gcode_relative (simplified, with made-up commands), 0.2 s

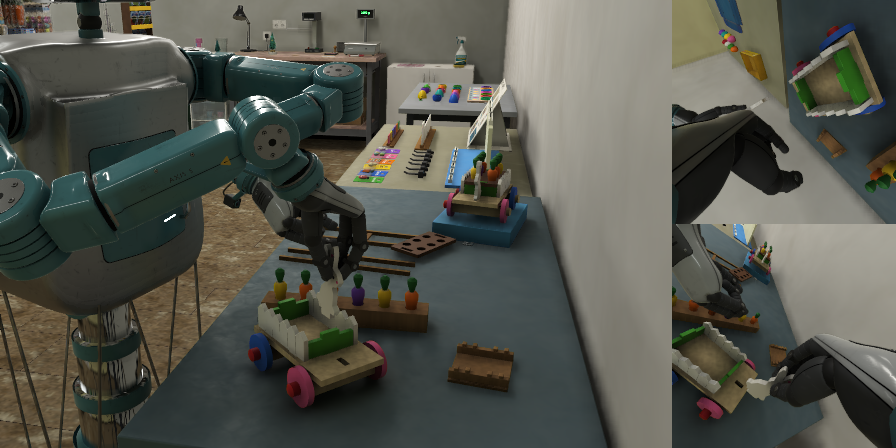R 546 -94 1068, 0 0 -100, 46 89 0, 3, tips 16 39 124, 24 57 125, 7 57 126. L 457 62 1054, 71 57 -42, -52 82 24, 19, tips 15 -23 124, 15 -71 125, 6 -43 74. Base. Camera 930 -806 1403, -45 84 -32, 88 47 0

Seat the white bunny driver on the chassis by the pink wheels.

T1 G91 G1 X0.2 Y12.5 Z-22.1 A0.7 B-0.2 C0.0 S0.0
T2 G91 G1 X-4.9 Y-3.4 Z-6.3 A-4.4 B3.4 C2.9 S13.8
T2 M100 (thumb) -0.2 -4.2 0.0
T2 M100 (index) 0.1 2.1 -1.0
